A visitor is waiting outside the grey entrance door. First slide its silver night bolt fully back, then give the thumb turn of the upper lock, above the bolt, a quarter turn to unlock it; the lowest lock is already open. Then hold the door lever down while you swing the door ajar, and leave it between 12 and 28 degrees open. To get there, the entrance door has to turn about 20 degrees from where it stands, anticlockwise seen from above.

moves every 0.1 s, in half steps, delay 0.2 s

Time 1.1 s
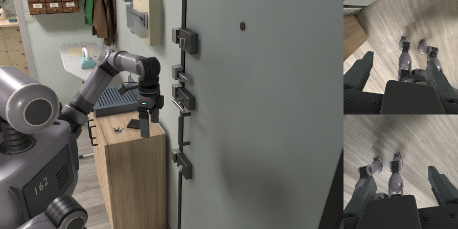C528 R450669360500600500474500403094e395624314 L482635482501600500475500403094e443596540

hold
L508506512500498496500
L518512531498496488500e501528536
L531520551495494478500e503554557
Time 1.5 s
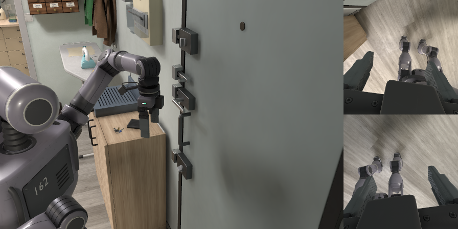C528 R450669360500600500474500403094e395624314 L483636482502600500475500403094e443597541

L543526566496492471500e496562565
L547524568498490465500e488564565
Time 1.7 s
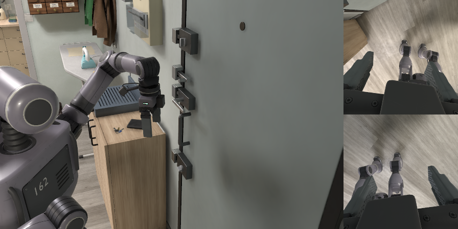C528 R450669360500600500474500403094e395624314 L486638488510599498477501403094e443602547

L545520565499488464500e487562557
L541516562499486464500e483560549
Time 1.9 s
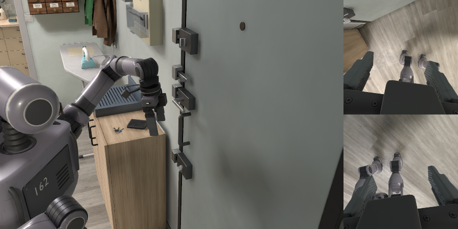C528 R450668360500600500474500403094e395624314 L491640495523597498481502402094e442609554

L538512561499486467500e483562545
L535506563500486466500
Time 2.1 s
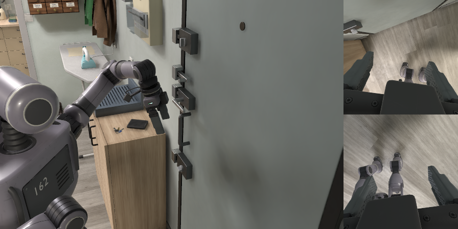C528 R450669360500600500474500403094e395624314 L496643502535594499487504401094e440616559

L530502563503484467500
L526496563503484467500
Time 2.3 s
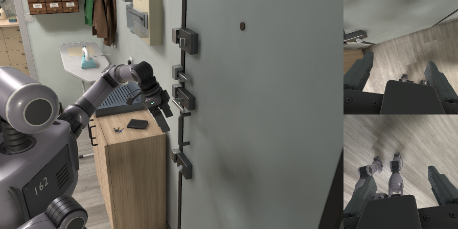C528 R450669360500600500474500403094e395624314 L500643509547588501492505400094e438623564

L520492564503484467500
L514484570503484467500
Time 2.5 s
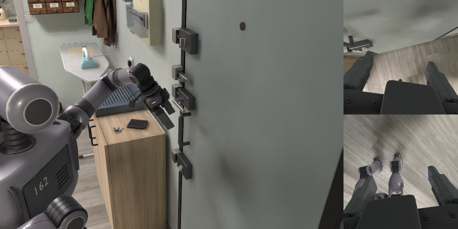C528 R450669360500600500474500403094e395624314 L502643514555584504498507400094e436625566

L507478575503484467500
L500472579503482467500
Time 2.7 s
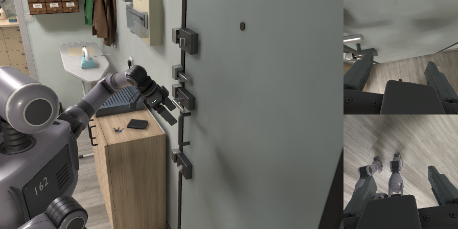C528 R450669360500600500474500403094e395624314 L504642523567574510506508400094e432635570

L495468581503482467500
L489462587503484467500
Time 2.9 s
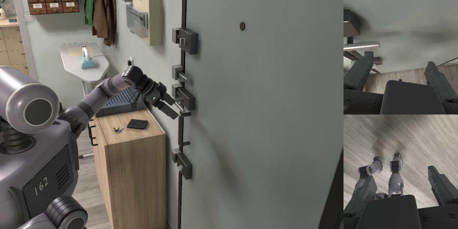C528 R450669360500600500474500403094e395624314 L504640530573567513511507401094e430639572

L483458592504484469500e456564511
L479454594504482469500e454554508
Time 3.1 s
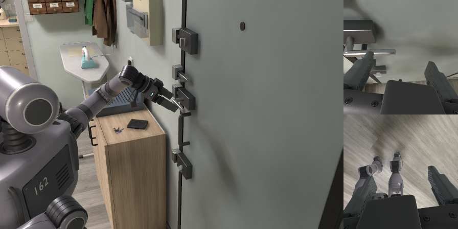C528 R450669360500600500474500403094e395624314 L503636539580557519519507402094e426646573

L477452595503482467500
L478458584502486470500
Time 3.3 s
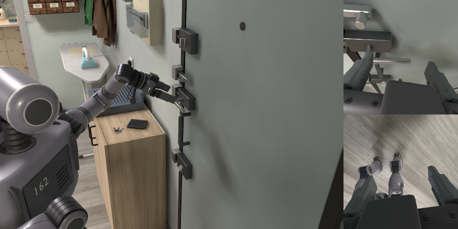C528 R450669360500600500474500403094e395624314 L501631549584547525525505403094e421653575

L482468566501490477500
L489480540500492487500
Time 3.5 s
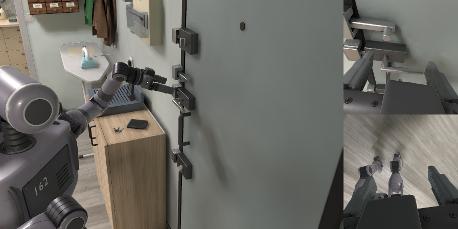C528 R450668360500600500474500403094e395624314 L498626559588536530532503405094e416659575

L497492515
hold
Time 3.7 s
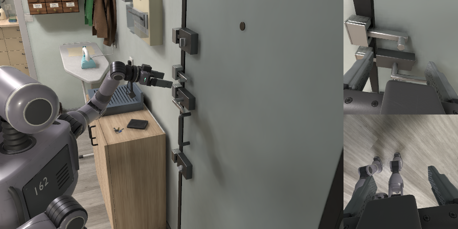C528 R450669360500600500474500403094e395624314 L496623566589529534535500407094e413664574

hold
L500500500
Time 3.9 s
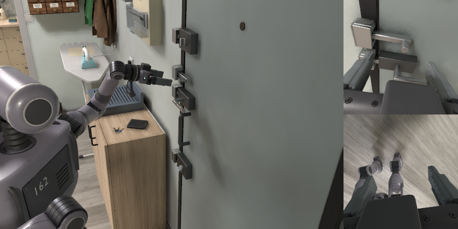C528 R450669360500600500474500403094e395624314 L496623566589529534536500407094e413664574

L500500500
L507502501502500499460
L531506504502502499460
L556510509500502500460
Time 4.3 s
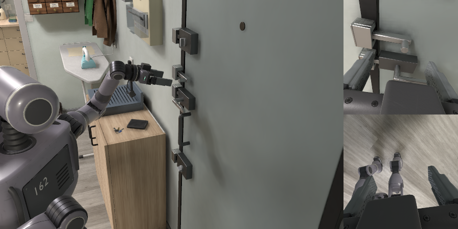C528 R450669360500600500474500403094e395624314 L496623566589529534536500407094e413664574

L568514514500502500460
L566516518500500500481
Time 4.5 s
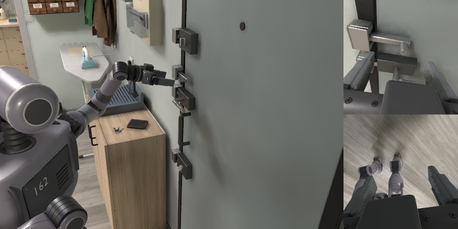C528 R450669360500600500474500403094e395624314 L501623567590528534535500406074e413663575

L549514515
L531510511
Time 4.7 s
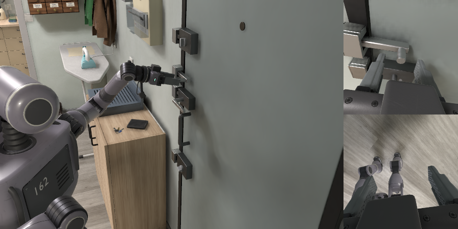C528 R450669360500600500474500403094e395624314 L510625569590529534535500406054e415660575

L513504504
hold
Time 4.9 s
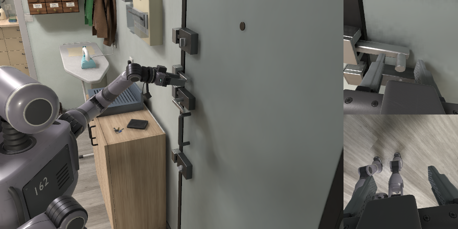C528 R450669360500600500474500403094e395624314 L514627571590529534535500406040e416659575

hold
L500500500500500500460
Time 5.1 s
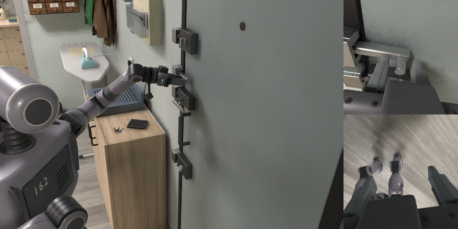C528 R450669360500600500474500403094e395624314 L514627571590529534535500406040e416658575

hold
hold
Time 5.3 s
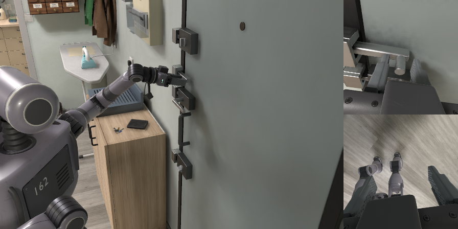C528 R450669360500600500474500403094e395624314 L514627571590529534535500406027e416658575

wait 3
L505500484
L512500467
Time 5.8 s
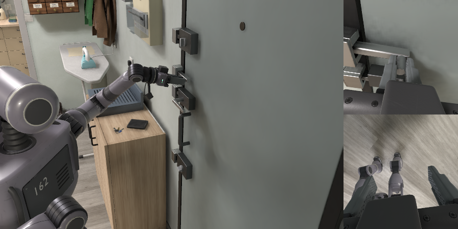C528 R450669360500600500474500403094e395624314 L514627571590529534535500406018e416658575

L517500451500502500500
L519500445
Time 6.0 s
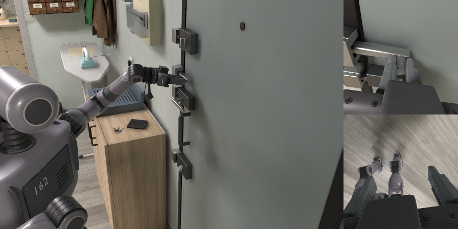C528 R450668360500600500474500403094e395624314 L515627568589529534536500407018e417657575

L519500450
L515500456
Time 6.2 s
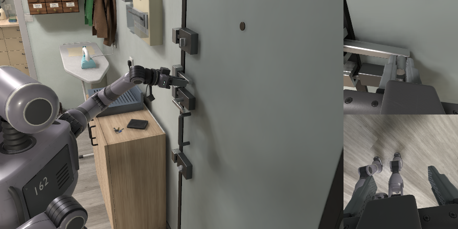C528 R450668360500600500474500403094e395624314 L517627563589529534536500407018e419654575

L512500467
L509500475
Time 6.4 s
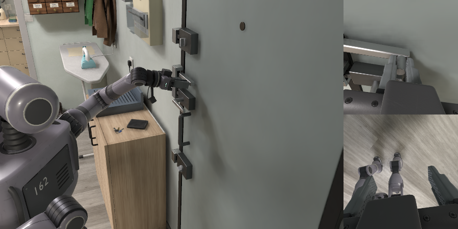C528 R450668360500600500474500403094e395624314 L518627560589529534536500407018e420653575

hold
L509500475500504500500
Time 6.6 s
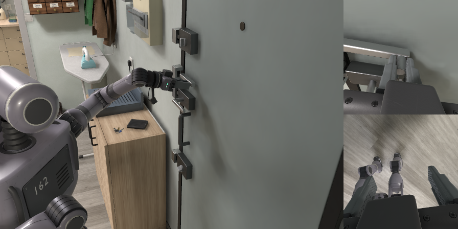C528 R450668361500600500474500403094e395624314 L518627559589529535537500407018e422651575

hold
hold
L509500475500504500527
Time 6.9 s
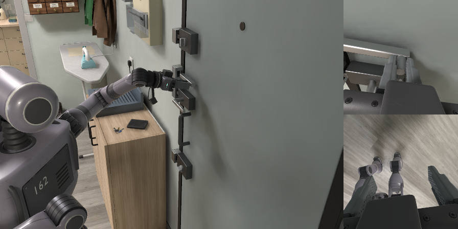C528 R450668361500600500474500403094e395624314 L518627559589529535537500407018e422651575

hold
hold
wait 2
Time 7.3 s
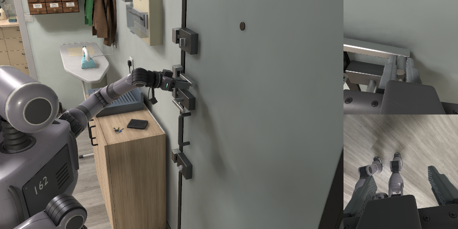C528 R450668361500600500474500403094e395624314 L518627559589529535537500407018e422651575

hold
L487496500499502498500
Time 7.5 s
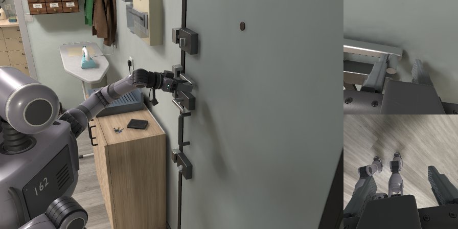C528 R450669360500600500474500403094e395624314 L520627556590529534536500407045e422650574

L467488501501502497500
L451468505503500492500e487524500
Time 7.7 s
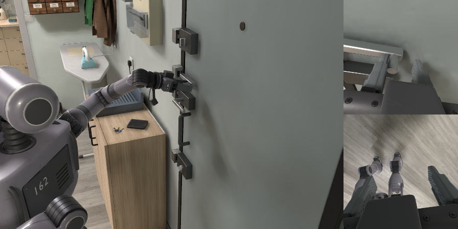C528 R450669360500600500474500403094e395624314 L519626556590528533535500406045e422651575

L446442505505500488500e496518500
L454420508506500486486
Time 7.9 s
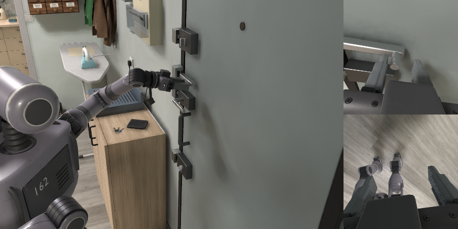C528 R450669360500600500474500403094e395624314 L515625556590527533535500406045e421652575

L469410514505500484500
L481406519505500484500
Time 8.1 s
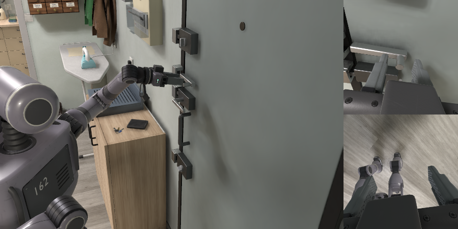C528 R450669360500600500474500403094e395624314 L509617557592521534534500406045e420654575

L486404521507500483500
L494404523507500483500
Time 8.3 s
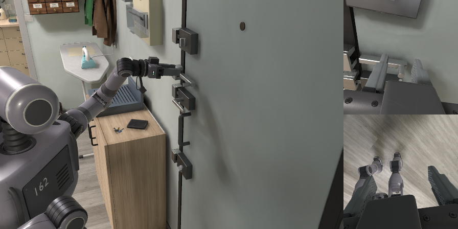C528 R450669360500600500474500403094e395624314 L506605559593514534534500406031e421651575

L505406527505500484500
L521426527504498487500
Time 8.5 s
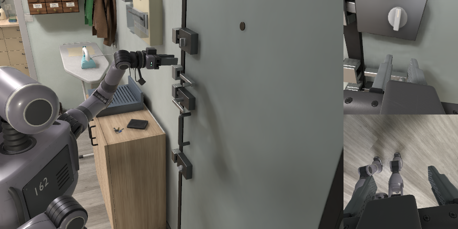C528 R450669360500600500474500403094e395624314 L505594562594507534534500406031e423648574

L537458524503498492500
L541486519
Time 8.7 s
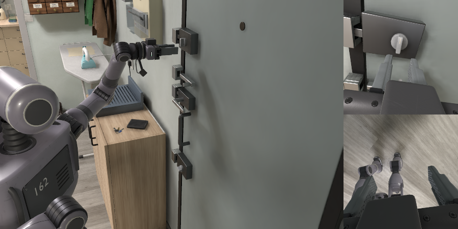C528 R450669360500600500474500403094e395624314 L506587564594503534534500406031e424646574

L531498513
L517500507
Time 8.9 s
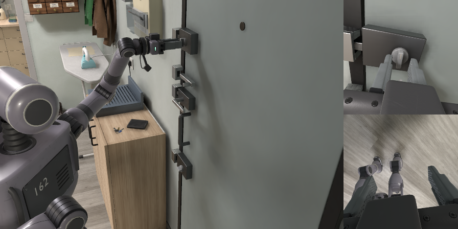C528 R450669360500600500474500403094e395624314 L511583567594501535535500406031e427642573

hold
hold
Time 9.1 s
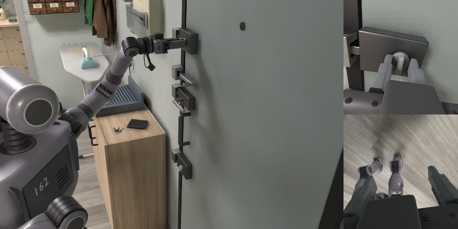C528 R450669360500600500474500403094e395624314 L513583568594501535535500406031e427642573

hold
L503500501500500500469
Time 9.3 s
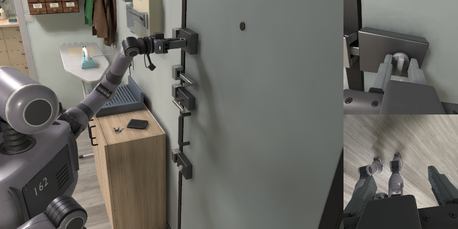C528 R450669360500600500474500403094e395624314 L513583568594500535535500406031e427641573

hold
hold
hold
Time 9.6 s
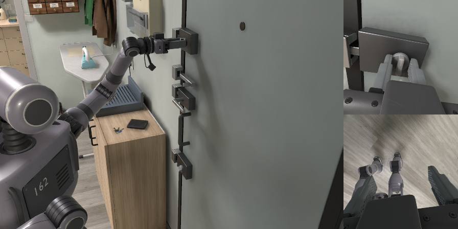C528 R450669360500600500474500403094e395624314 L513583568593500535535500407031e427641573

hold
L504502498
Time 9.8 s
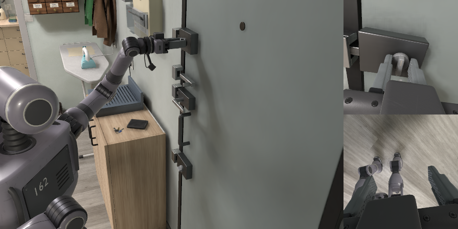C528 R450669360500600500474500403094e395624314 L513583568593500535535500407012e427641573

hold
hold
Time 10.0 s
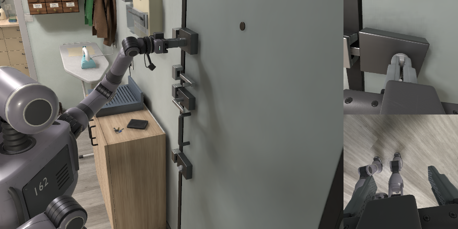C528 R450668360500600500474500403094e395624314 L513583568593500535535500407009e427641573

L504502498530502509500
L503502501561502522500
L503502501583502529500
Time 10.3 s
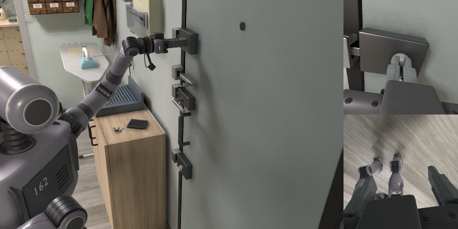C528 R450668360500600500474500403094e395624314 L513583568594500535535502407009e427641573

L503502501594502534500
L503502501600502536500
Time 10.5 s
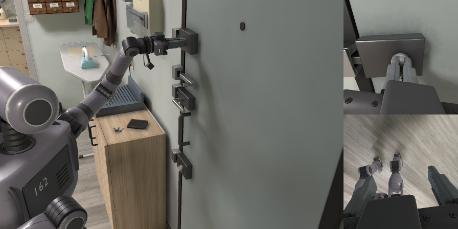C528 R450669360500600500474500403094e395624314 L513583568594500535534530411009e427641573

L503502501603502537500
L503502501600502536500
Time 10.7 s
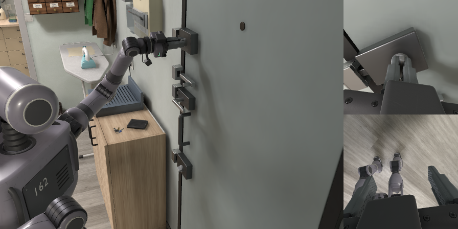C528 R450669360500600500474500403094e395624314 L513583568593500536525571434009e427642573

L503502501594502534500
L504500503576502528500
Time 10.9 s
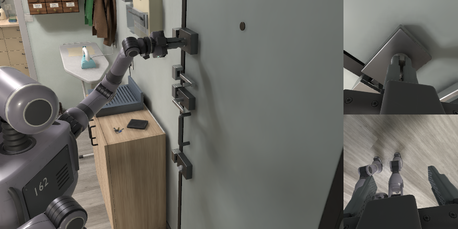C528 R450669360500600500474500403094e395624314 L513583568593500536513593465009e427642573

L502500504553502520500
L502500504530502509500
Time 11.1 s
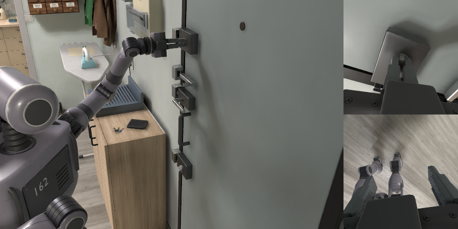C528 R450669360500600500474500403094e395624314 L513583568593500536502600493009e427642573

L502500504512502505500
hold
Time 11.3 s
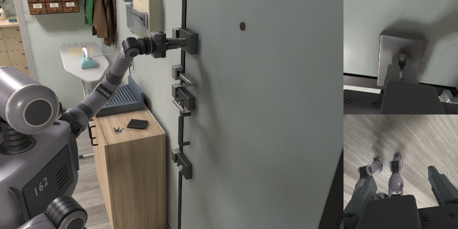C528 R450669360500600500474500403094e395624314 L513583568593500535499600503010e427642573

hold
L503500501505500502520
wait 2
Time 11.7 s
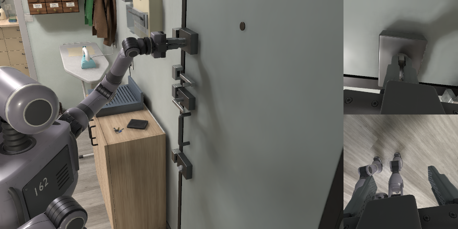C528 R450669360500600500474500403094e395624314 L513583568594500535499600504010e427642573

hold
L499504503504500503518
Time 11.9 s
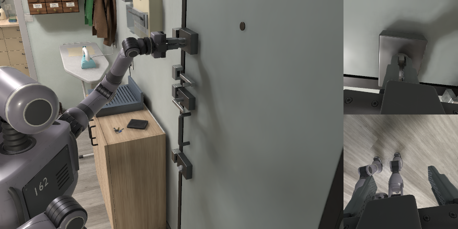C528 R450668360500600500474500403094e395624314 L513583568594499535499600505030e427642573

L486502494501502502500
L472498485497504504500
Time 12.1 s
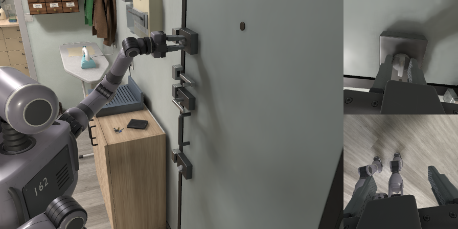C528 R450669360500600500474500403094e395624314 L513583568594500535498600506048e427642573

L472498481491512509500
L482502482487520514500
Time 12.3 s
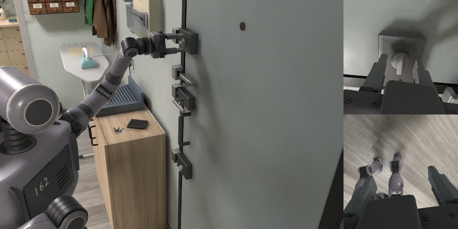C528 R450669360500600500474500403094e395624314 L510583566594501534497600505048e427642573

L489502483484524517500
L491502482482526518500
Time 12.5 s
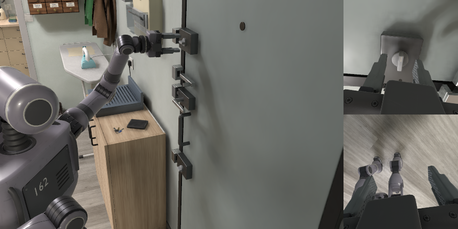C528 R450669360500600500474500403094e395624314 L508583565596505529494600502048e427642573

L490500480482526518500
L490500480482524518500
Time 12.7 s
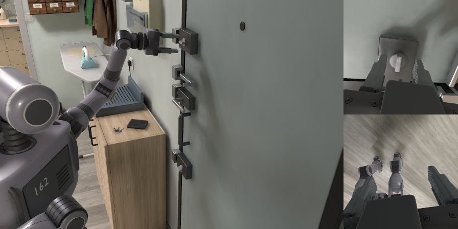C528 R450669360500600500474500403094e395624314 L507583563597513519487599497048e427641573

L491500478482524518500
L493500477484524517500
